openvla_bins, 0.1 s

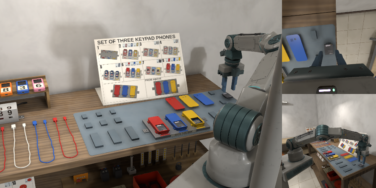R 412 -27 1570, -1 90 44, 93 -15 32, 41. Base. Camera 716, 2 -90 -44

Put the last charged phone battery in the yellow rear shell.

128 128 128 128 128 128 96 128 128 128
